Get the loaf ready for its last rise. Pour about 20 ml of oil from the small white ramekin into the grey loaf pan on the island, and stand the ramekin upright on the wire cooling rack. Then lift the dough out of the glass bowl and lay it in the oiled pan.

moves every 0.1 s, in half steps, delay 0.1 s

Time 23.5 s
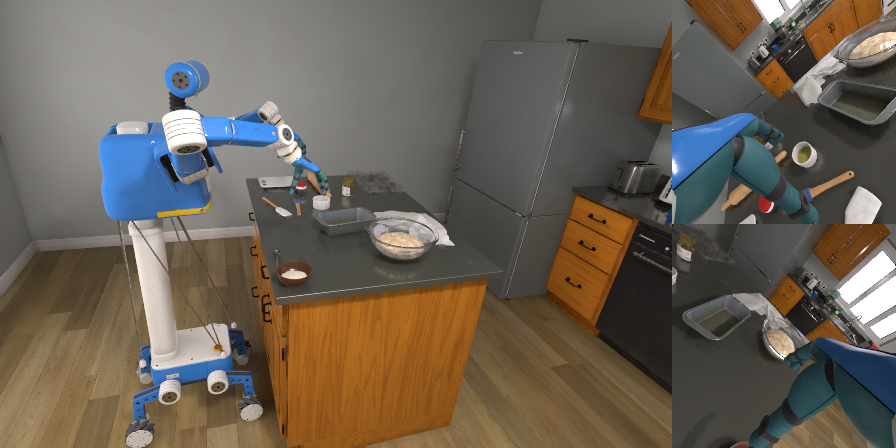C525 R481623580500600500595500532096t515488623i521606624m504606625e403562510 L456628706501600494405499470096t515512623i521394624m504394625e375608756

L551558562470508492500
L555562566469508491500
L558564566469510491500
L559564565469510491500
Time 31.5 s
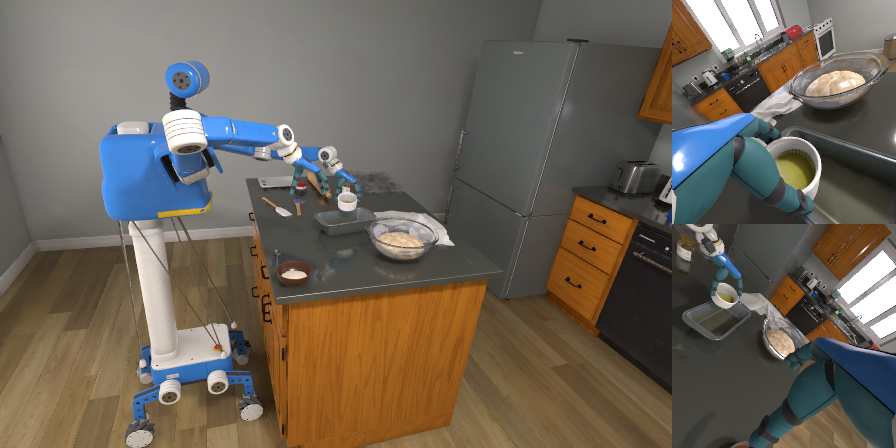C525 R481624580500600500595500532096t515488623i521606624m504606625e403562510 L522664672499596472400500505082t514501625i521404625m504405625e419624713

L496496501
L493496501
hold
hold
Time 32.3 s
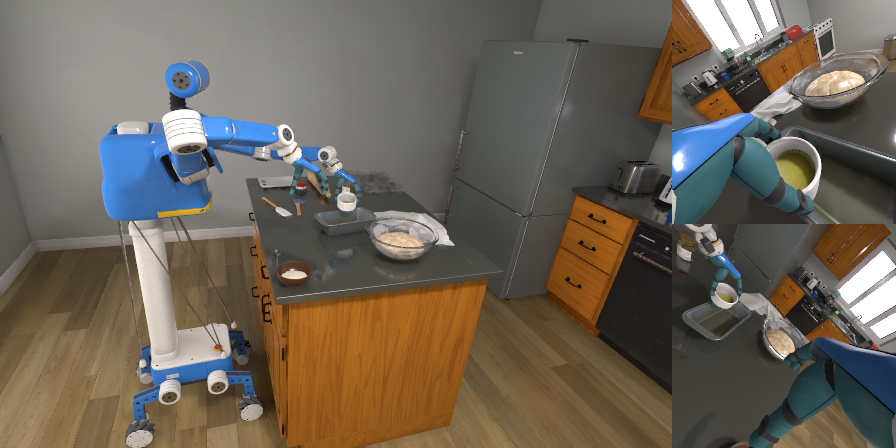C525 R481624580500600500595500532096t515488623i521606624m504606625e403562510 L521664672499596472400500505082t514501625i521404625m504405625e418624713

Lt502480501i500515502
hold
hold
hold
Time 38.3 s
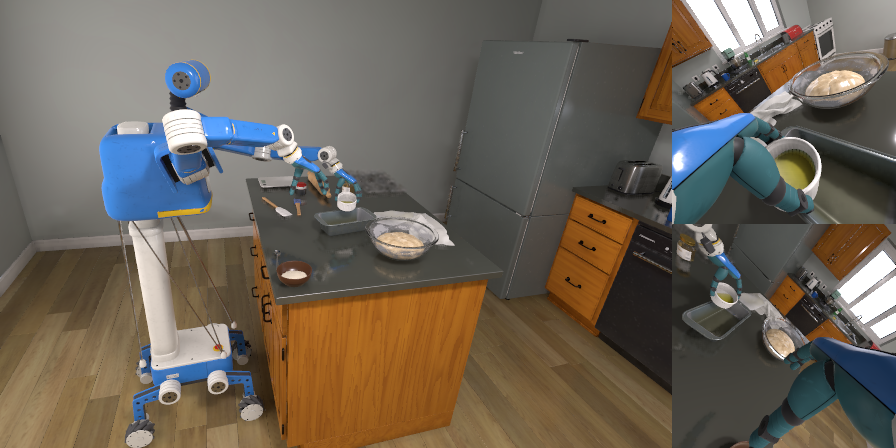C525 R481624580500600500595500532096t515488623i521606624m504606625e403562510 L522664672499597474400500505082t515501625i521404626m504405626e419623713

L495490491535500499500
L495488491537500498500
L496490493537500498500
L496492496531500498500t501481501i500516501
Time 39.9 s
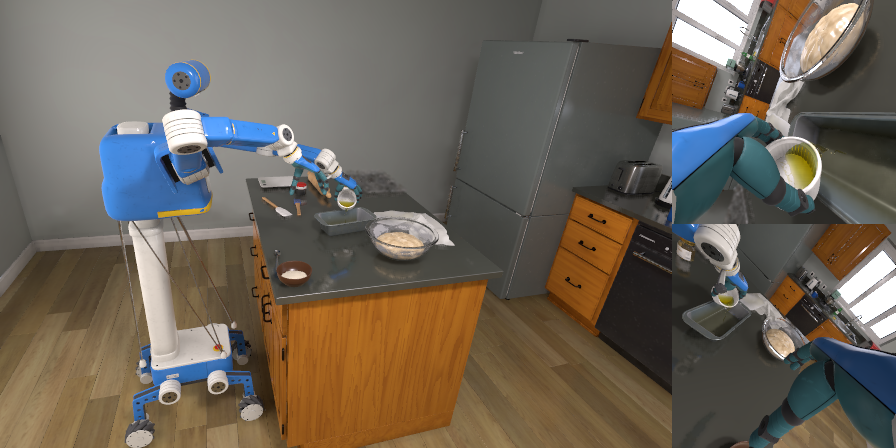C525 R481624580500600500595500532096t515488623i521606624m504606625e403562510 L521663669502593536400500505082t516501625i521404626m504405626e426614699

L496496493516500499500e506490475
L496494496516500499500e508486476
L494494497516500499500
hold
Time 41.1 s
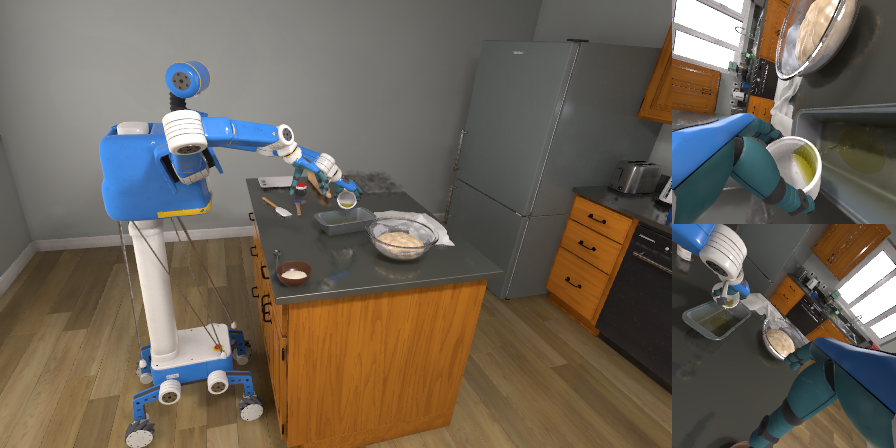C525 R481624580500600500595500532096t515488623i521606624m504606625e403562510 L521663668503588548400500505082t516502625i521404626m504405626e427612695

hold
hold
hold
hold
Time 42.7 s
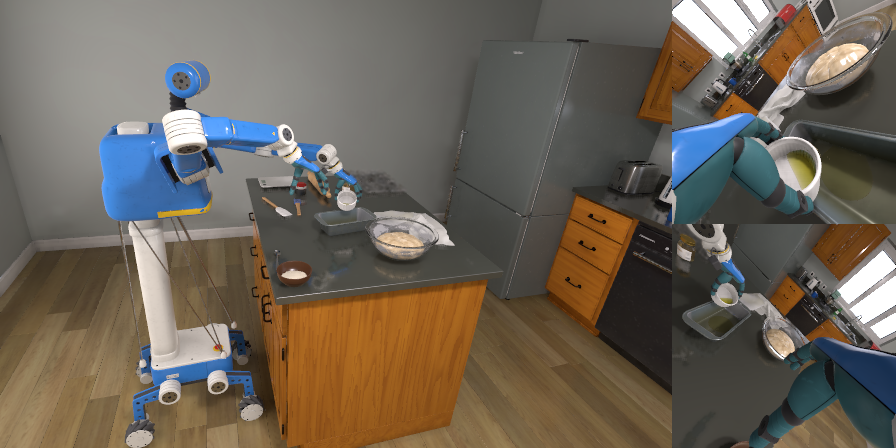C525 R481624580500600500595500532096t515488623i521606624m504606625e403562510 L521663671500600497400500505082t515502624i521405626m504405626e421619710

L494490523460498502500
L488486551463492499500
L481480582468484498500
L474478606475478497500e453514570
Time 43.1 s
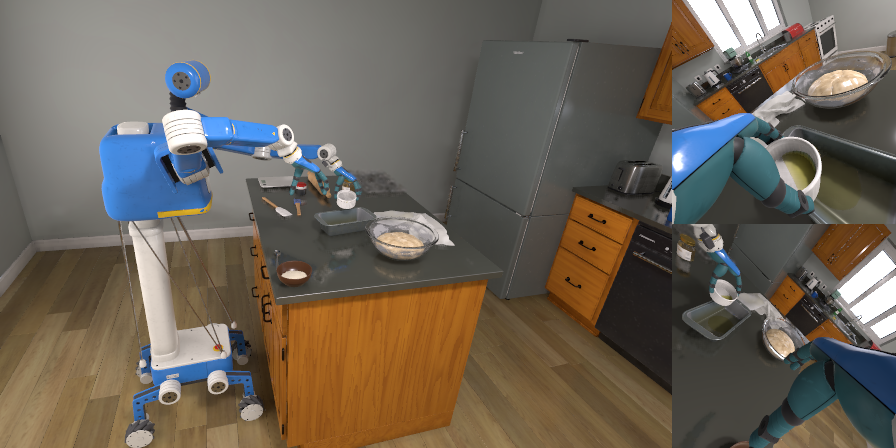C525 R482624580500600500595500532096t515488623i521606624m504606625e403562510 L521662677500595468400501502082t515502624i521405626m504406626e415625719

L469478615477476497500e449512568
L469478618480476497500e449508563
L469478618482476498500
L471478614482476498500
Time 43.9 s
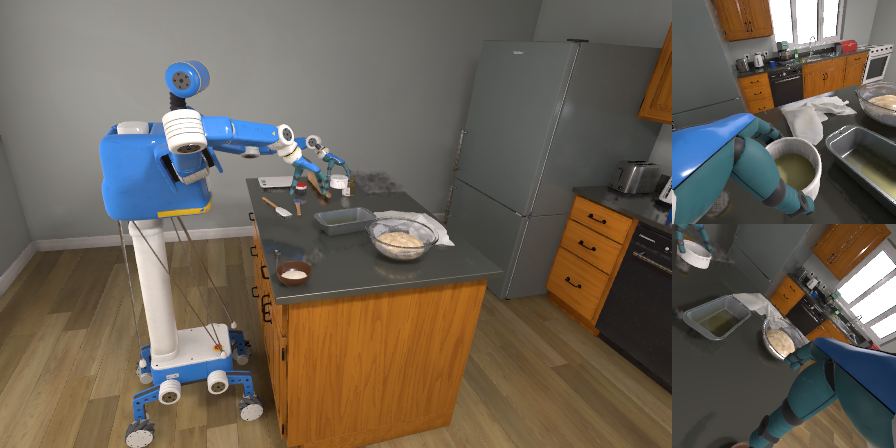C525 R481624580500600500595500532096t515488623i521606624m504606625e403561510 L512655718516583447404501471082t515502624i521405626m504406626e398628738

hold
hold
hold
hold
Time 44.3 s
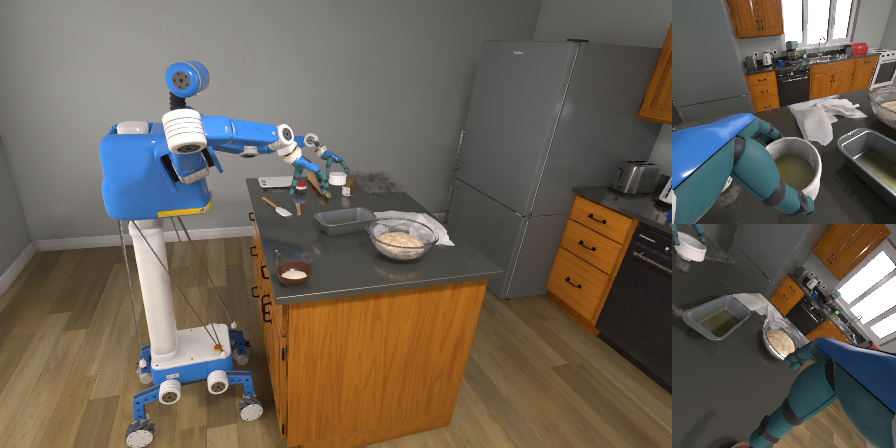C525 R481624580500600500595500532096t515488623i521606624m504606625e403561510 L510654723519582446406500467082t515502624i521405626m504406626e395628740

hold
hold
L499496499
hold
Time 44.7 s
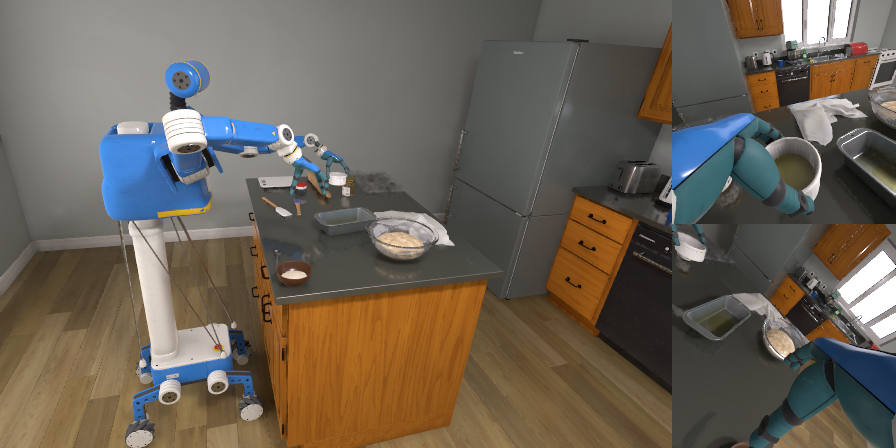C525 R481624580500600500595500532096t515488623i521606624m504606625e403561510 L510654723519582446406500467082t515502624i521405626m504406626e396628740

hold
hold
hold
L496494501
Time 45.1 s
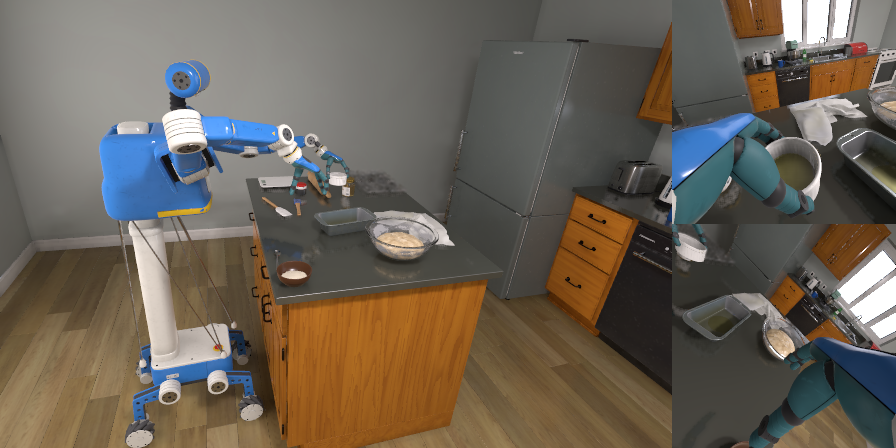C525 R481624580500600500595500532096t515488623i521606624m504606625e403561510 L511654723519582446405500467082t515502624i521405626m504406626e396628740

L494494503 B499501499
L494494506 B499501497
L494496506499498499500 B499502496
L494496508 B498503496
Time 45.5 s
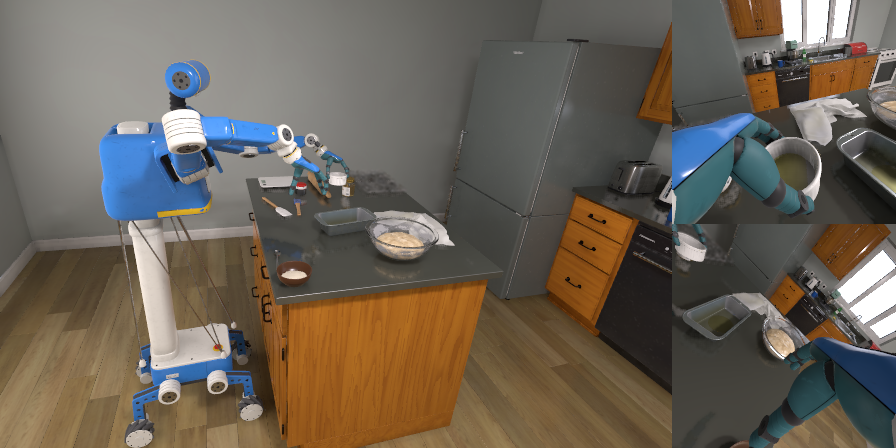C525 R481624580500600500595500532096t515488623i521606624m504606625e402561510 L511654723518582446405500468082t515502624i521405626m504406626e396628740

L496496510500498500500 B498503494
L493494513500496500500 B497503493
L493494513 B497504493
L493496513500496500500 B496505492
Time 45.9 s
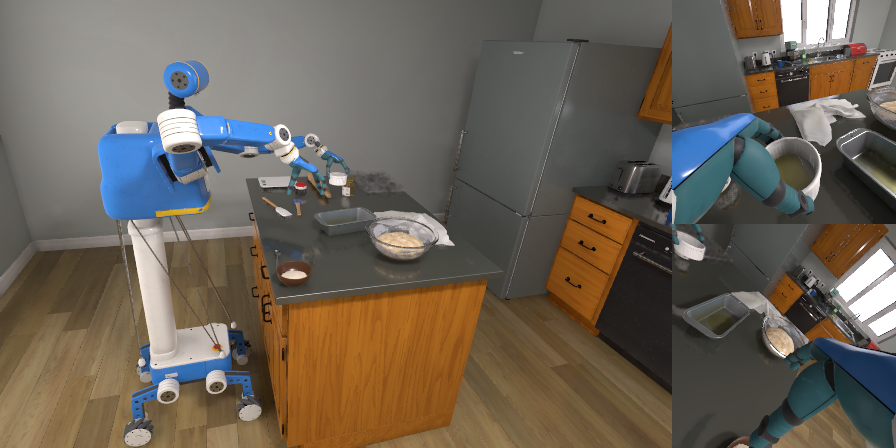C525 R479624578500600500595500530096t515488623i521606624m504606625e398561510 L511654723519582446405500467082t515502624i521405626m504406626e395628741

L493494518500496500500 B497506490
L491494520500494500500 B496506489
L492494521 B496506488
L492496521500496500500 B495507488
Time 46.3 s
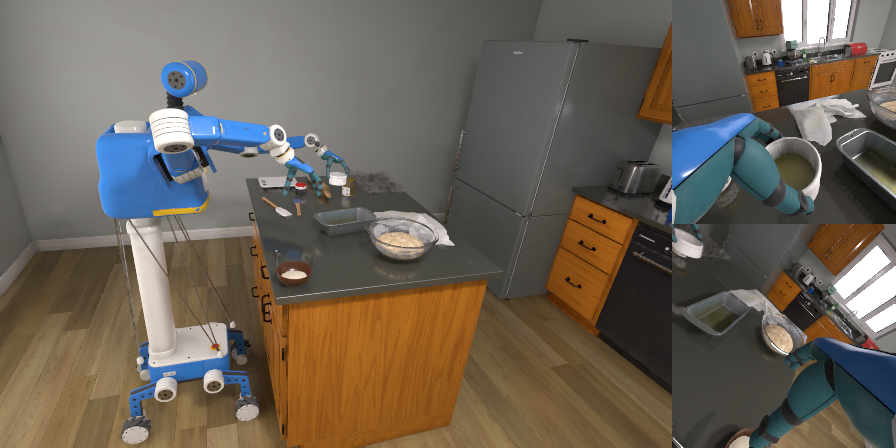C525 R475624576500600500596500527096t515488623i521606624m504606625e392561510 L511654723519582446406500467082t515502624i521405626m504406626e396628742

L491496520500494500500 B495508487
L490496524500492500500 B494508486
L488494528501492499500 B494508485
L490496527501494499500 B494509484
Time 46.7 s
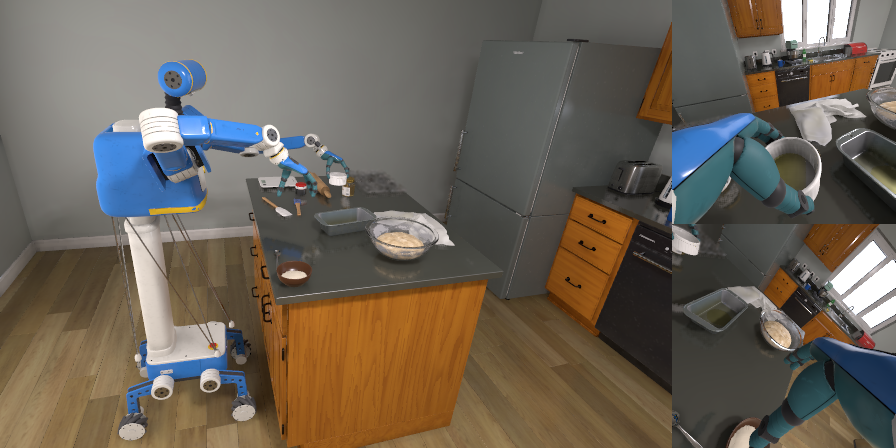C525 R470624573500600500597500524096t515488623i521606624m504606625e384561511 L511654723519582446406500467082t515502624i521405626m504406626e395628744

L490496527500494500500 B494509483
L489496529499492499500e491494511 B493509483
L489496529500492500500e487492512 B493510482
L487494529500492500500 B493511481
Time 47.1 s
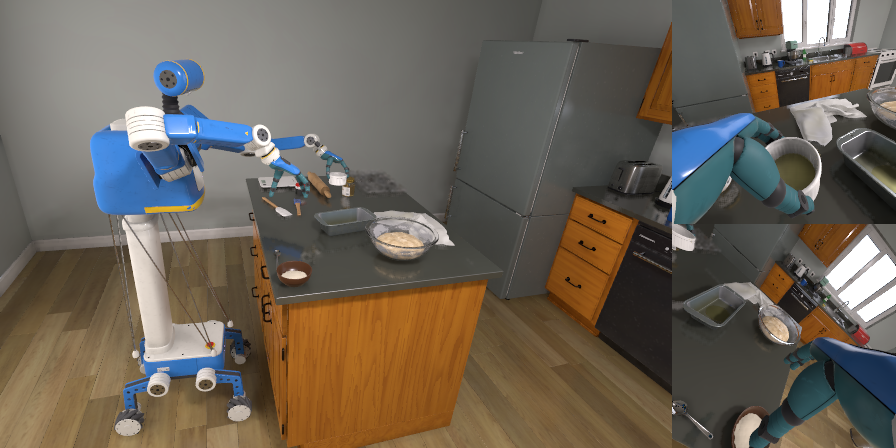C525 R464624570500600500598500519096t515488623i521606624m504606625e377561511 L511654723519582446406500467082t515502624i521405626m504406626e395628746

L488494531500492500500 B492511480
L488496537500490500500 B492511480
L487496535500490500500 B492511479
L488496537500490500500 B492512478
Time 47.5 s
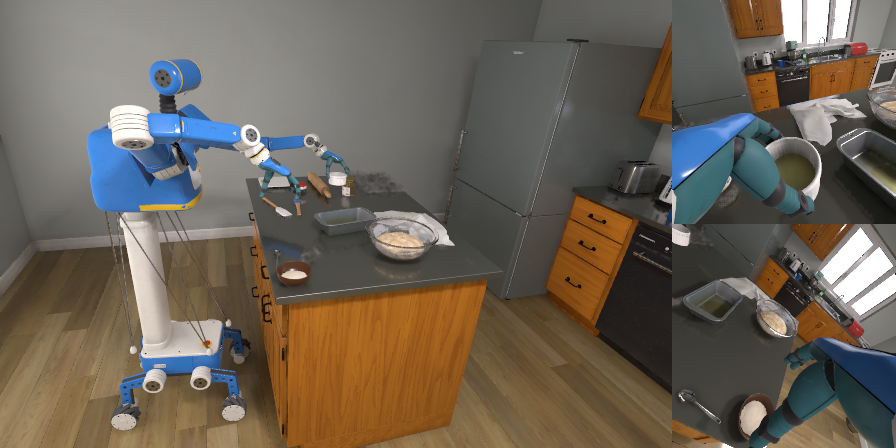C525 R457624567500600500599500514096t515488623i521606624m504606625e366561513 L510654723519582446406500467082t515502624i521405626m504406626e395627749

L488496537500492500500 B491512478
L488496537500492500500 B491513477
L486496538499490499500 B491513477
L486494538499490499500 B491513477
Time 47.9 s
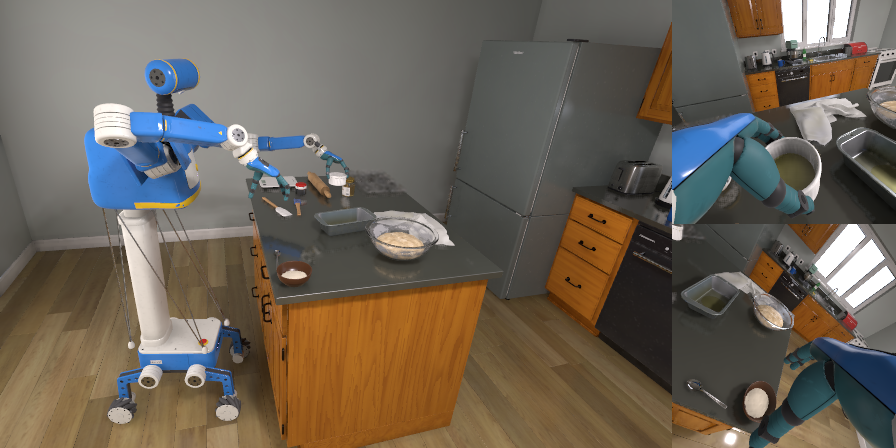C525 R447624563500600500600500506096t515488623i521606624m504606625e351561517 L510654723518582446405500468082t515502624i521405626m504406626e396627753

L486496541500490500500t500480501m501506499 B491513476
L486496538500490500500 B491514475
L486494541500488500500 B491514475
L486496541500488500500 B490514475
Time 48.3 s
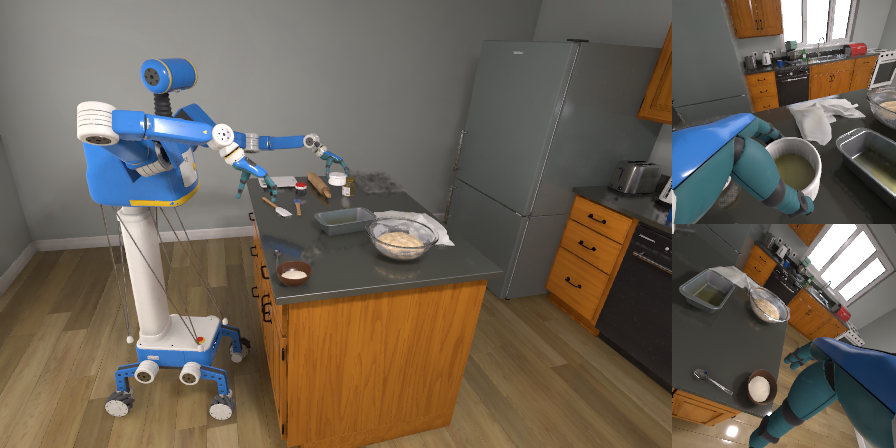C525 R437624560500600500600500499096t515488623i521606624m504606625e338561521 L510654723519582446405500467082t514502624i521405626m504405625e396627757

L486494544500488500500 B490514475
L486494541501490499500 B490514475
L486494541501490499500 B490514474
L486496541500490500500t503480501 B490514474
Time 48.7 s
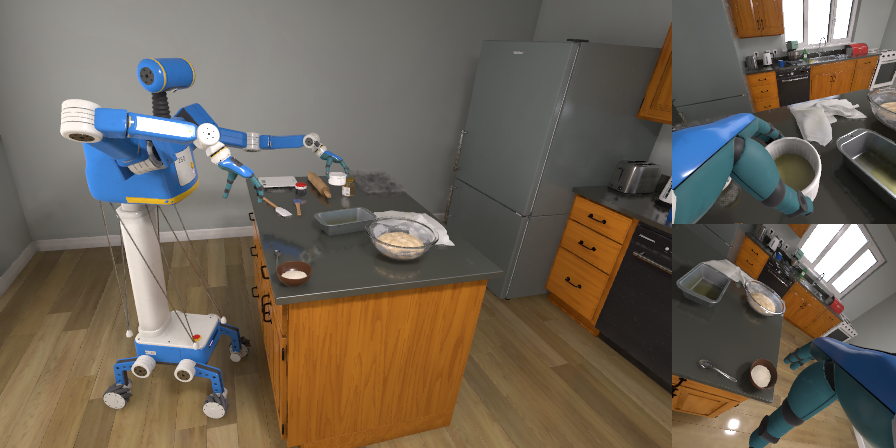C525 R426623558500600500600500491096t515488623i521606624m504606625e324561526 L510654723519582446406500467082t514502624i521405626m504405625e397626761

L485496542500488500500 B490515474
L485496542500488500500e481490521 B490515474
L485496542500488500500e480488522 B490514474
L485496545500490500500 B491514474
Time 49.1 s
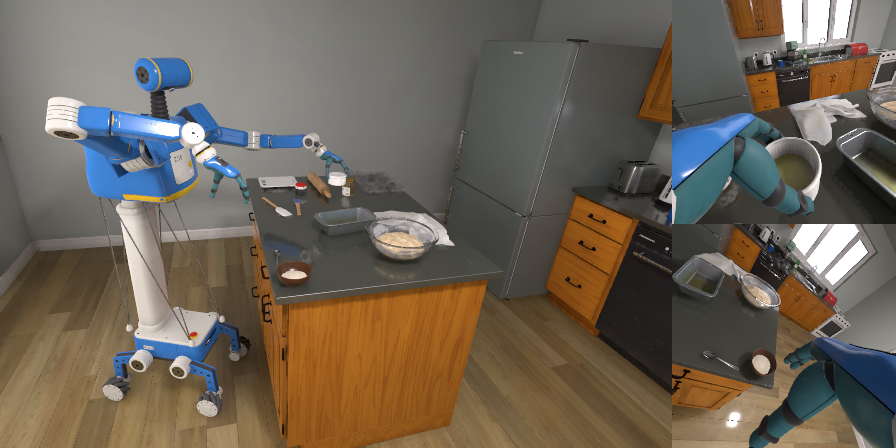C525 R417624557500600500599500485096t515488623i521606624m504606625e315561531 L510654723519582446406500467082t515502624i521405626m504406625e397625764

L486496541500490500500 B490514474
L488492539500488500500 B490515474
L486496541500488500500 B490514475
L485494542500490500500 B491514475
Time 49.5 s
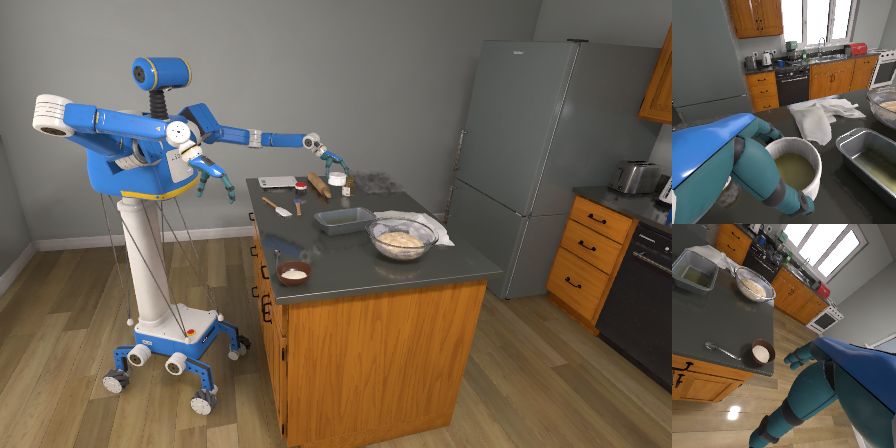C525 R404624556500600500597500476096t515488623i521606624m504606625e299562540 L510654723519582446406500467082t515502624i521405626m504406625e399623770

L486498541500490500500 B491513475
L488494539500490500500 B491514475
L486496538500490500500 B490514476
L486494538500490500500 B491513477
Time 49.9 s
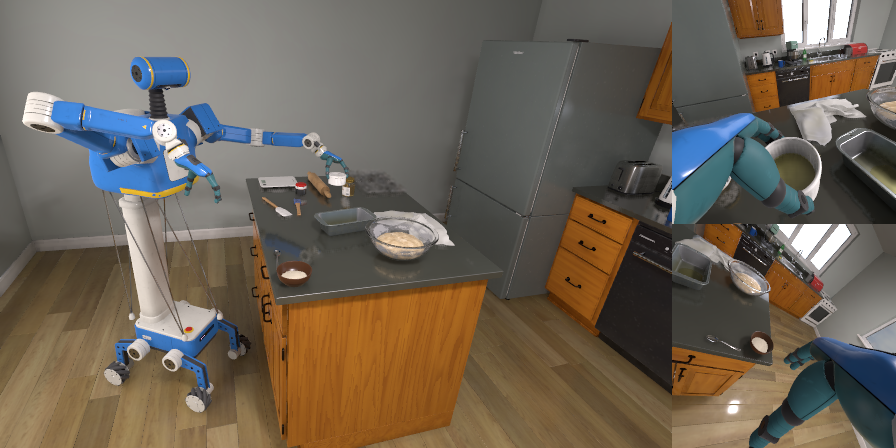C525 R395623556500600500595500470096t515488623i521606624m504606625e290562545 L510654723519582446406500467082t515502624i521405626m504406625e400623773

L485496539500490500500 B491513477
L486494538500490500500 B491513477
L489496535500490500500 B491513477
L489496535500490500500 B492512478
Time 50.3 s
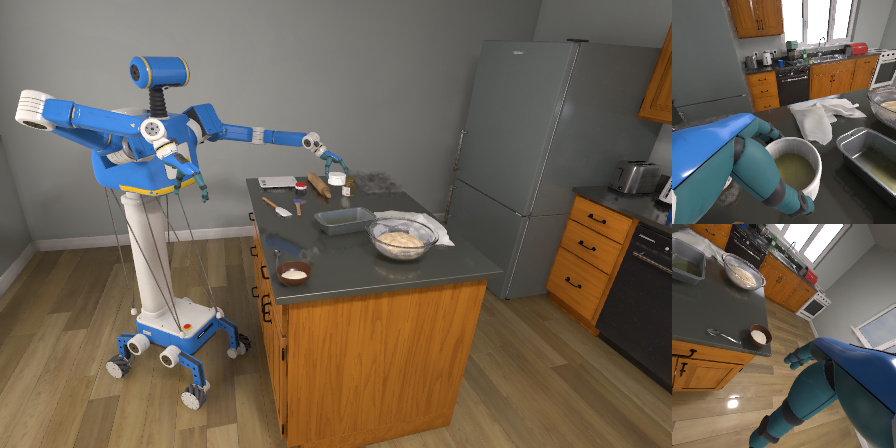C525 R385623557500600500593500464096t515488623i521606624m504606625e280562553 L510654723519582446406500467082t515502624i521405626m504406625e401621777

L489494535500490500500 B492511479
L489496532500492500500 B492511479
L488494531501492499500 B492511480
L487494532500492500500 B493511480
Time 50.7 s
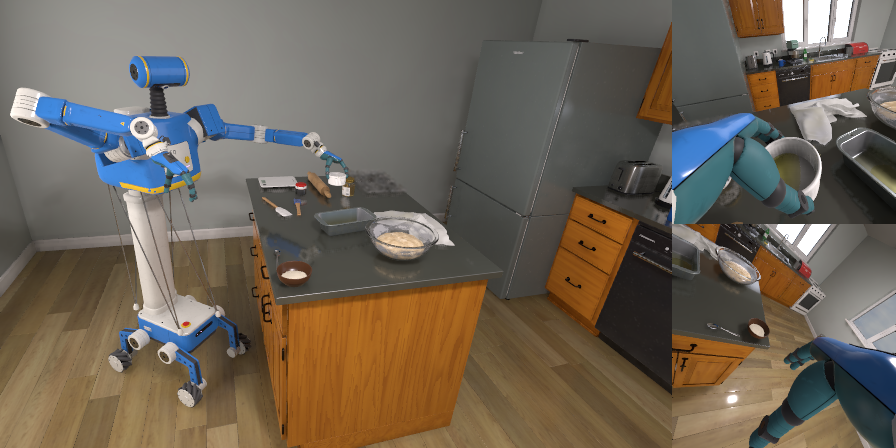C525 R376623558500600500591500458096t515488623i521606624m504606625e271562561 L510654723519582446406500467082t515502624i521405626m504406625e403619780

L488494531500492500500 B493511481
L489496529500492500500 B493510482
L490498527500492500500 B493509483
L490494527500492500500 B494509484
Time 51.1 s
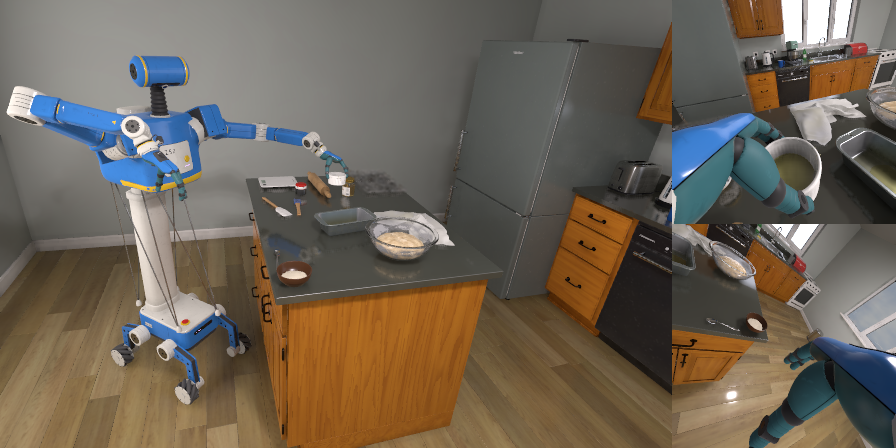C525 R367623560500600500588500452096t515488623i521606624m504606625e261562571 L510655723519582446406500467082t515502624i521405626m504406625e405617784

L490492524500494500500 B494509485
L491494522500494500500 B494508485
L491496522500494500500e491486511 B494507486
L491494520500494500500e491484511 B495507487
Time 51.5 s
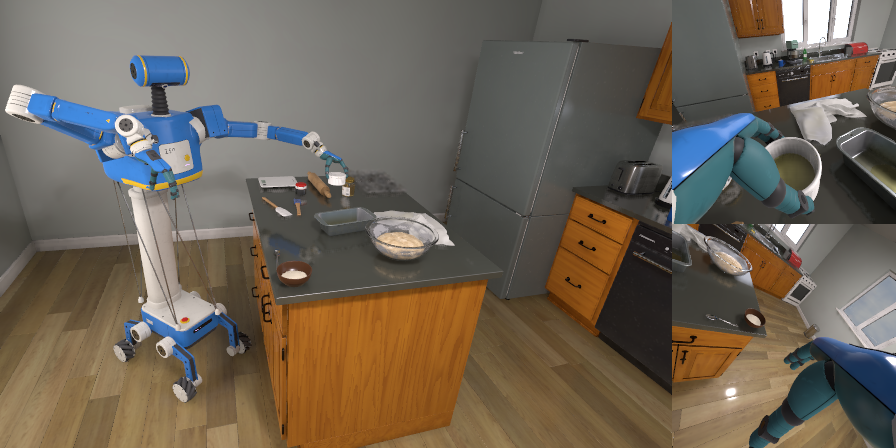C525 R361623562500600500585500448096t515488623i521606624m504606625e256562577 L510654723519582446406500467082t515502624i521405626m504406625e406615787

L491494520501496499500 B496507488
L491496517500496500500 B496506489
L493496515500496500500t503479501m499506500 B496506490
L493494515500496500500 B496505491
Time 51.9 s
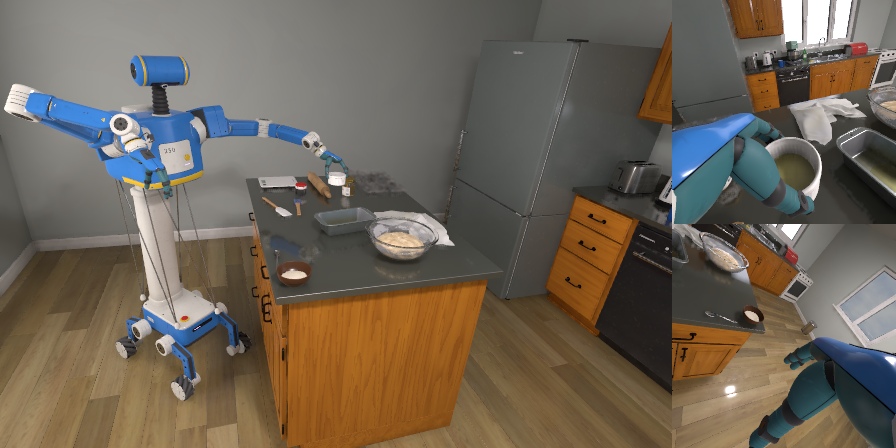C525 R356623563500600500584500445096t515488623i521606624m504606625e252562582 L510654723519582446406500467082t515502624i521405626m504406625e408613789

L494492514501496499500 B497505492
L494494511 B497504493
L494496508500498500500 B498503494
L494496508500498500500 B498502495
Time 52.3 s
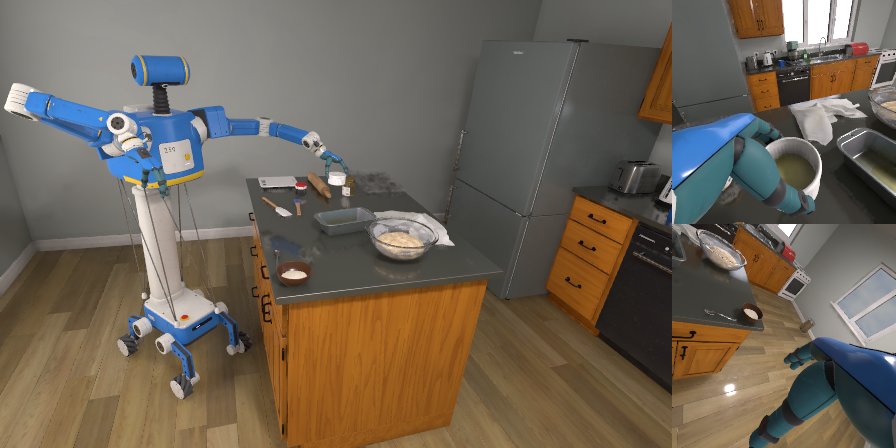C525 R353623565500600500582500443096t515488623i521606624m504606625e249562585 L510654723519582446406500467082t516502624i521405626m503406625e409611790

L494494506 B498502496
L494494503499498499500 B499502496
L494494503t501479501m501505500 B499501497
hold
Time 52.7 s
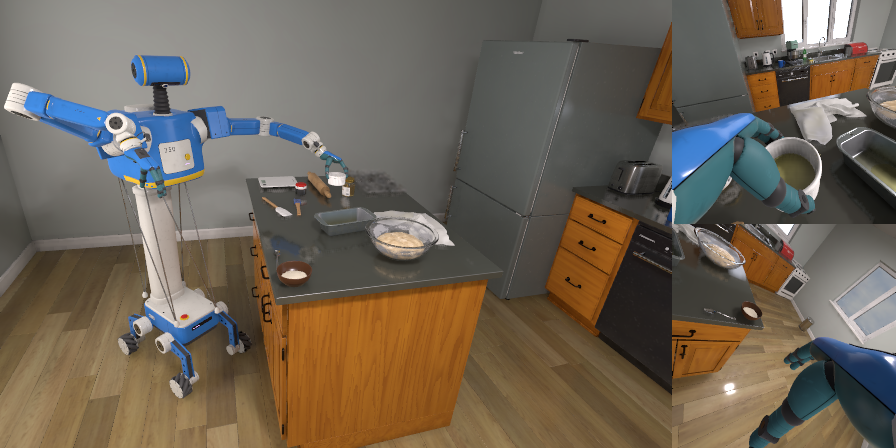C525 R351623565500600500582500442096t515488623i521606624m504606625e248562586 L510654723519582446406500467082t516502624i521405626m503406625e409611790

hold
hold
Lt500480501
B498502496
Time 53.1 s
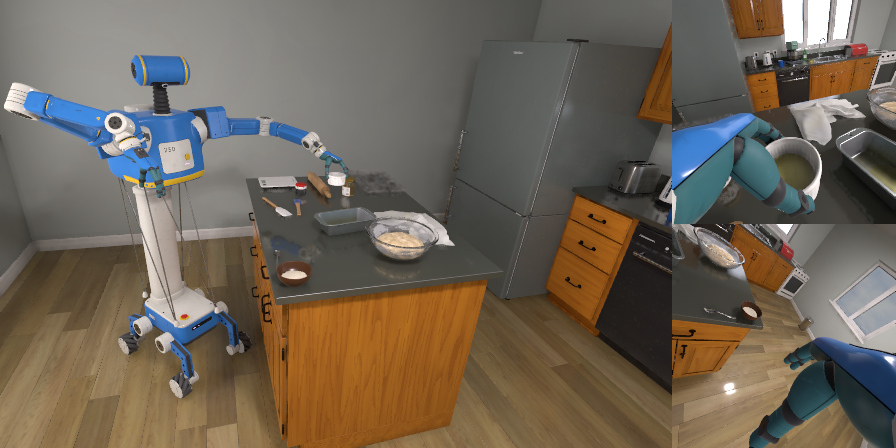C525 R351623565500600500582500442096t515488623i521606624m504606625e248562587 L509654723519582446406500467082t516502624i521405626m504406625e409611790

B495508486
B491516474
B486523461
B482530450
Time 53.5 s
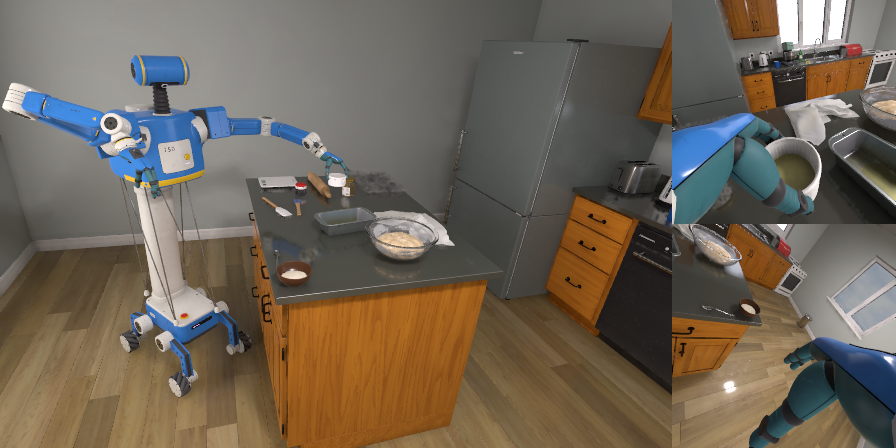C525 R345624565500600501579501439096t515488623i521606624m504606625e244562593 L510654717517582445404500471082t515502624i521405626m504406625e412611790

B479536441
B476541432
B475544426
B474546422
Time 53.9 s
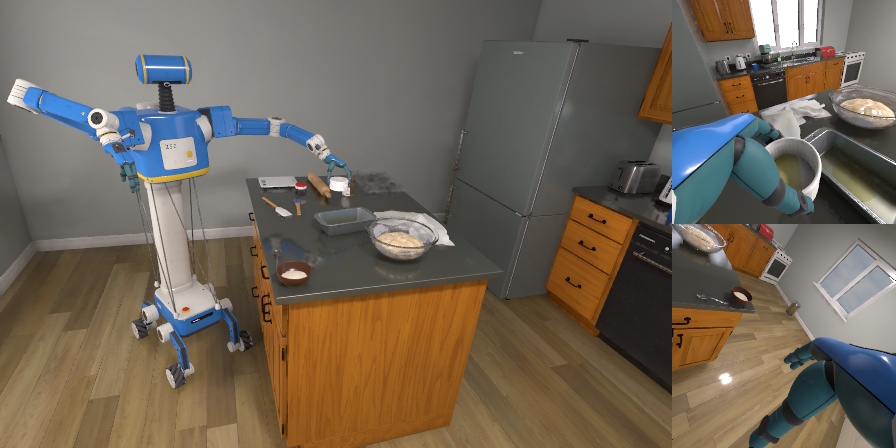C525 R321624580500600500566500425096t515488623i521606624m504606625e225562631 L512654697506582443401500490082t515502624i521405626m504406625e433611786

B474547420
B474546422
B475544426
B476541430
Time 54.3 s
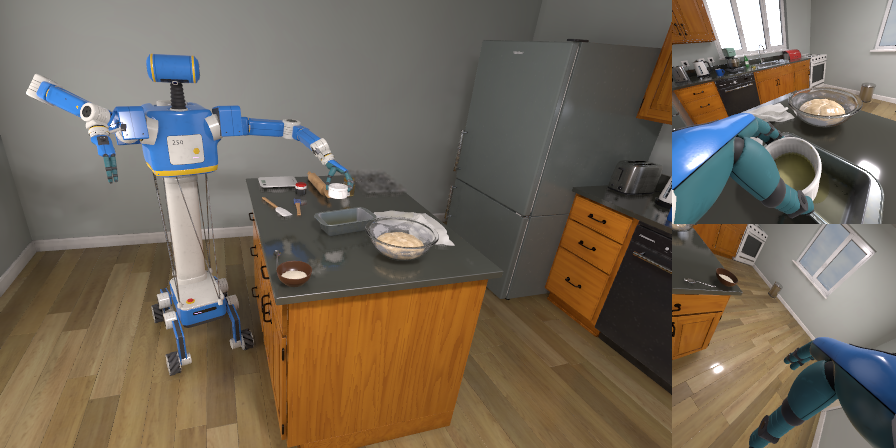C525 R297623602500600500547500412096t515488623i521606624m504606625e215562673 L510654672493582443401500513082t515502624i521405626m504406625e453611776

B479536439
B482531448
B486524459
B490516472
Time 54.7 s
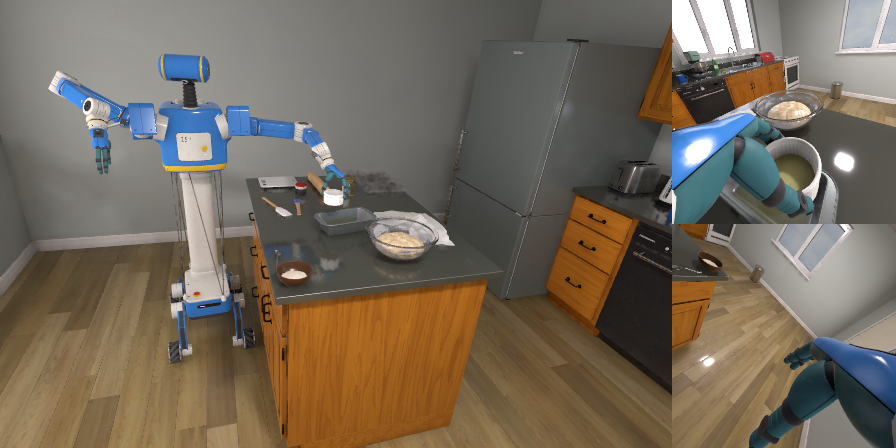C525 R284623622500600500531500405096t515488623i521606624m504606625e214562702 L505654654483582445405500530082t515502624i521405626m504406625e465611767

B494508485
hold
Lt503480501
hold
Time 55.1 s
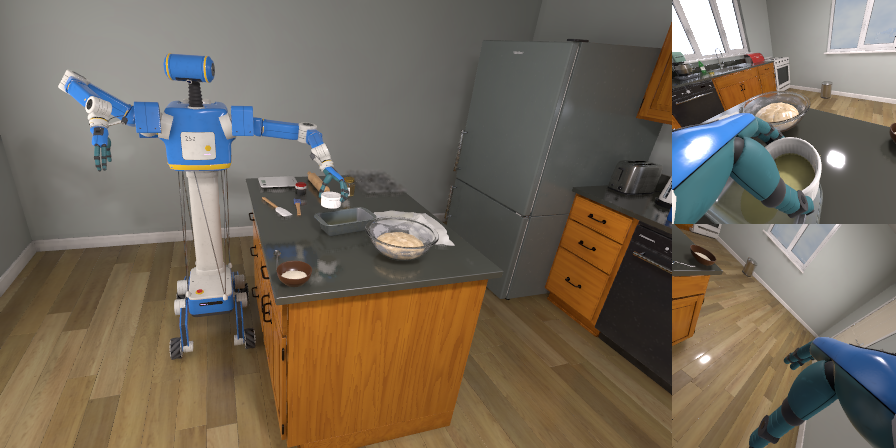C525 R280623626500600500527500404096t515488623i521606624m504606625e214562708 L503654650481582446406500534082t515502624i521405626m504406625e467611765

hold
hold
hold
hold
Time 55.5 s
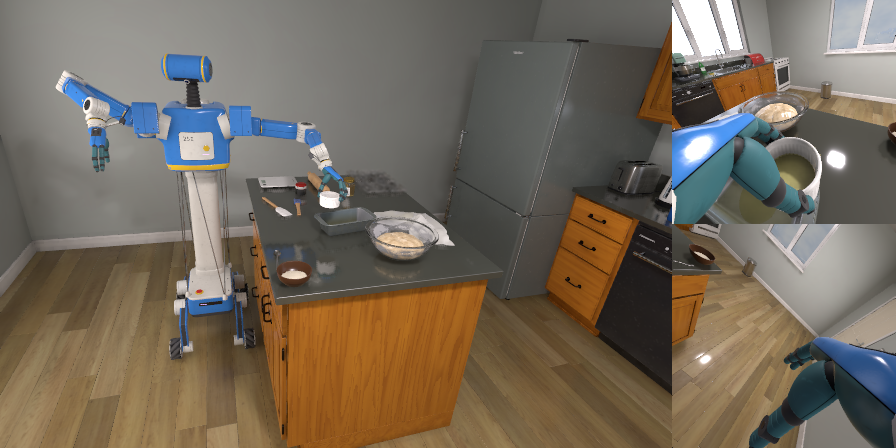C525 R280623626500600500527500404096t515488623i521606624m504606625e214562708 L502654649481582446406500533082t516502624i521405626m504406625e467611765

hold
L496494501
hold
Lt500480501
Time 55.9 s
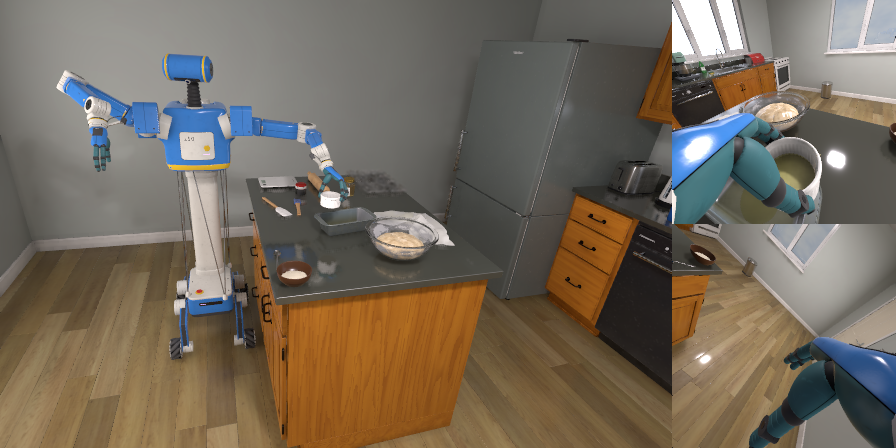C525 R280623626500600500527500404096t515488623i521606624m504606625e214562708 L503654650481582446406500533082t516502624i521405626m504406625e467611766

L503494514500498500500
L509496536500492500500
L521496563500486500500
L531496590500480500500
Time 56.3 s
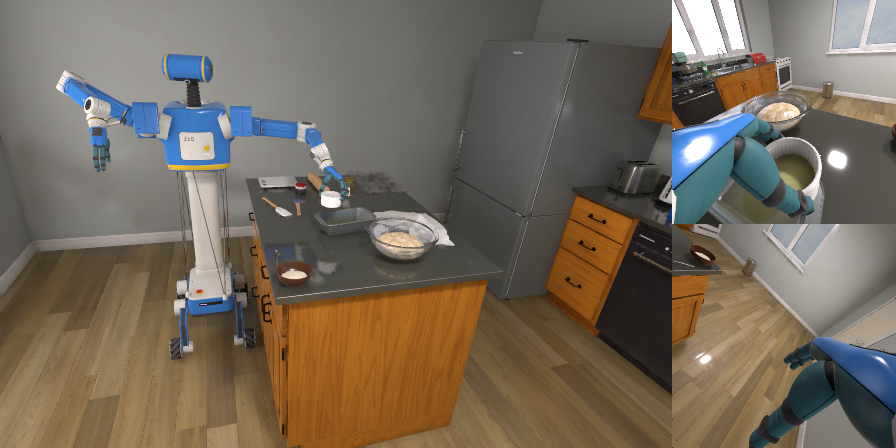C525 R280624626500600500527500404096t515488623i521606624m504606625e214562707 L504654652482582445405500531082t515502624i521405626m504406625e466609768

L533494598500478500500e485408551
L526496585500482500500e484420538
L520498570500484500500e486470538
L521500571500484500500e488522553
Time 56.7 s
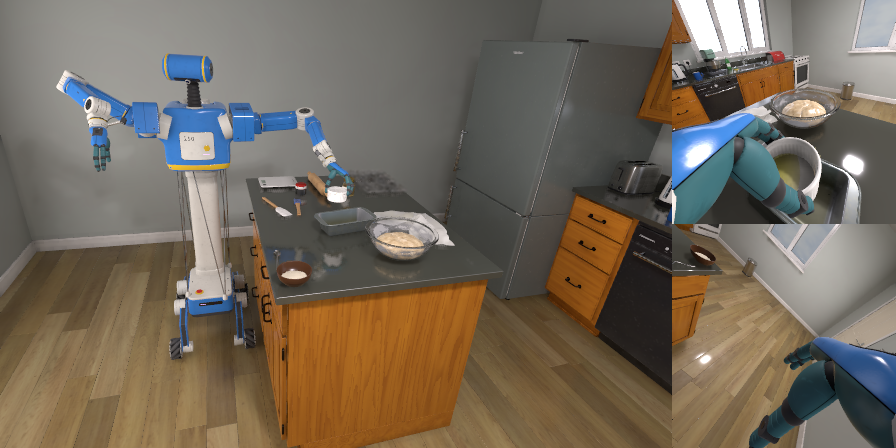C525 R280623626500600500527500404096t515488623i521606624m504606625e214562708 L511654669490582443402500518082t515502624i521405626m504406625e464594777

L532500591500478500500
L539496607500476500500
L541494615500474500500
R496496504 L540494614500474500500
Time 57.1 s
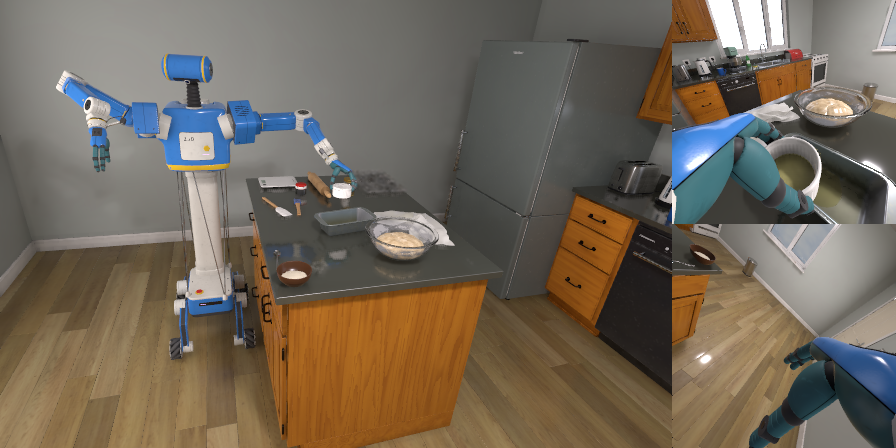C525 R280624626500600500527500404096t515488623i521606624m504606625e214562707 L517655686497582442400500505082t515502624i521405626m504406625e460601791

L539496610501474499500e469522560
L539498607501476499500e469528552
L537498605501476499500e466542549
L539498610500474500500e464554546
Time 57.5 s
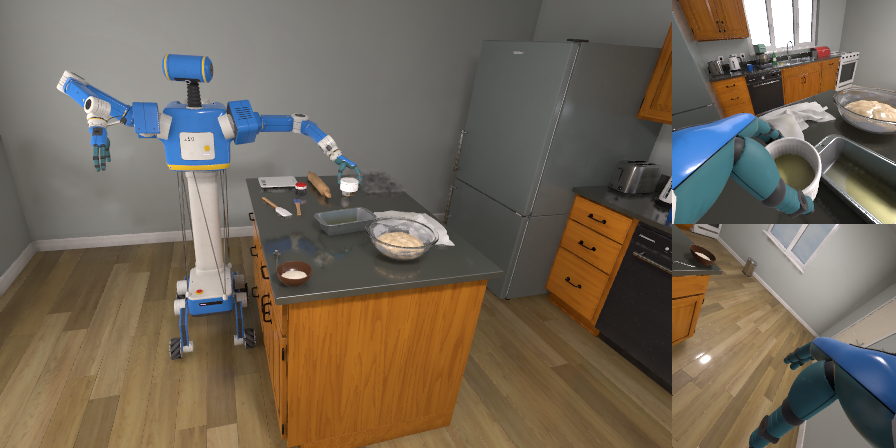C525 R280623626500600500527500404096t515488623i521606624m504606625e214562707 L527655711509582443401500485082t515502624i521405626m504406625e452610806

L537496611500474500500e465558536
L537498611500474500500e467538535
L537498608500474500500e470528529
L539498610500474500500e473536521
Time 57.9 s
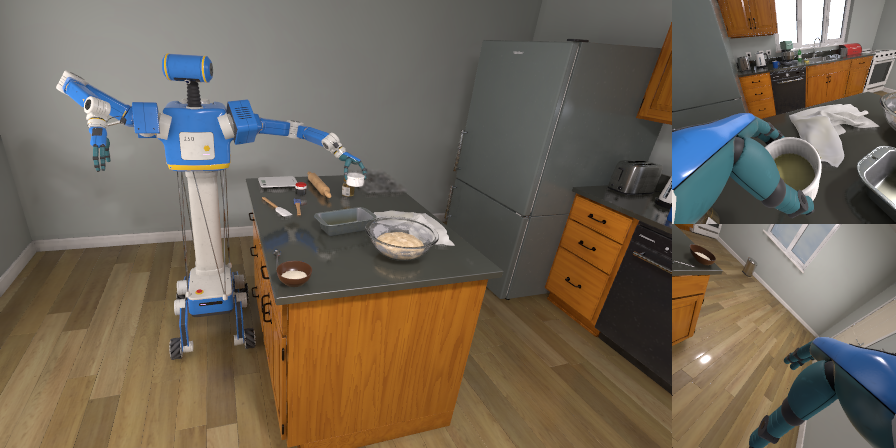C525 R280623626500600500527500404096t515488623i521606624m504606625e214562707 L535656732518582446405500468082t515502624i521405626m504406625e445619813

L539496607500474500500
L539498607500474500500
L540496608501474499500
L539496610501474499500
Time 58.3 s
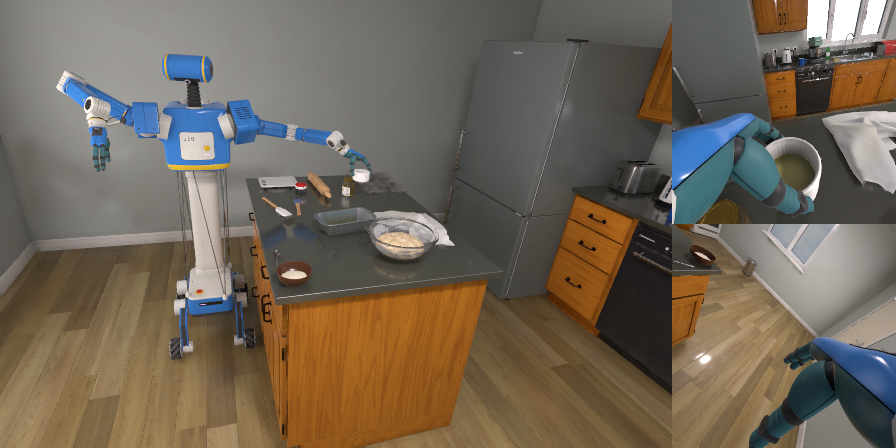C525 R280623626500600500527500404096t515488623i521606624m504606625e214562707 L543656751526582449411499454082t515502624i521405626m504406625e442623816

L537498608501476499500e493494510
L539498610500474500500t502480501e497490506
L539496607500474500500
L540496608500474500500
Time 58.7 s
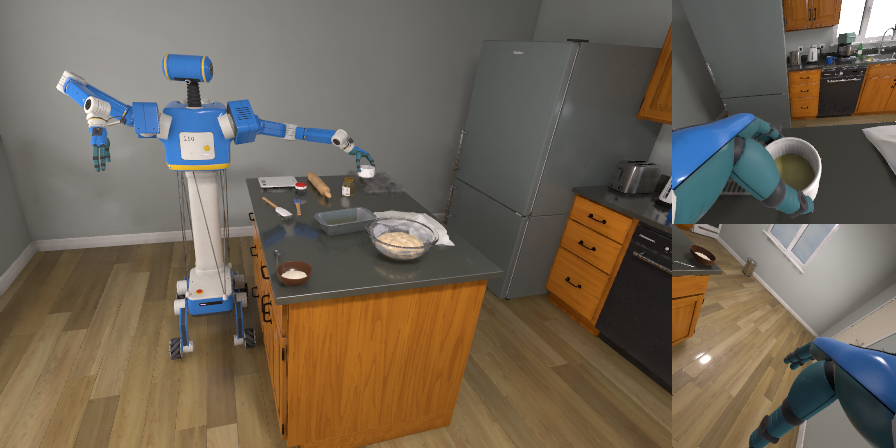C525 R280623626500600500527500404096t515488623i521606624m504606625e214562707 L552657773534582455421500439082t515502624i521405626m504406625e440622817

L539496607501474499500
L537504605501474499500
L535524597501472499500
L528548581501474499500e520512475
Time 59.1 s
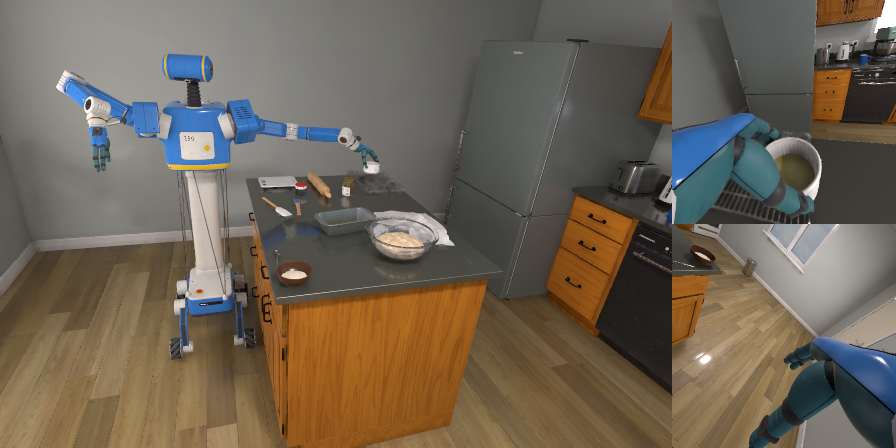C525 R280623626500600500527500404096t515488623i521606624m504606625e214562707 L560657795542582461433500426082t515502624i521405626m504406625e442622816

L520568556501478499500e519524471
L512576536501484499500e513530471
L504574516
L498564507
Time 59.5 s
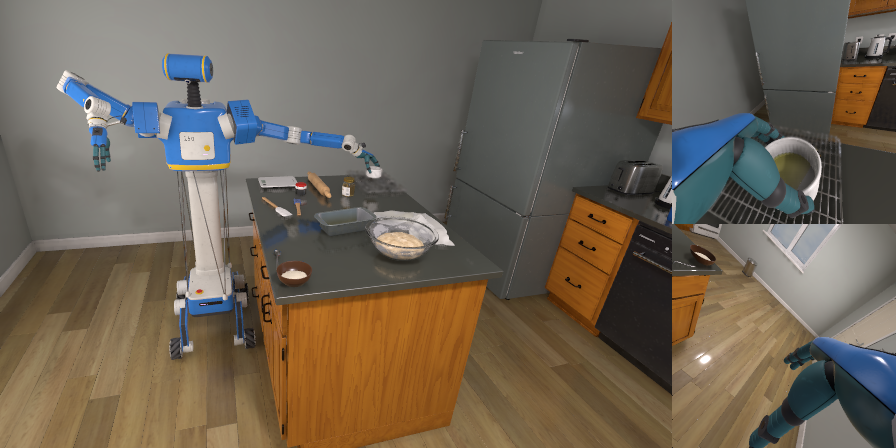C525 R280623626500600500527500404096t515488623i521606624m504606625e214562707 L566672808547582469445500416082t515502624i521405626m504406625e445628809

L496546501
L496530498
L496520498
L497512500
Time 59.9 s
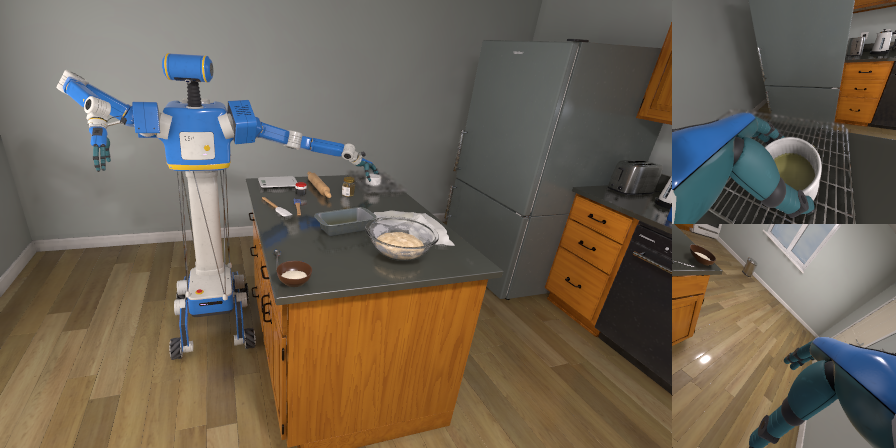C525 R280623626500600500527500404096t515488623i521606624m504606625e214562707 L566682809548582469445500416082t515502624i521405626m504406625e446631807

L496504501
hold
hold
hold
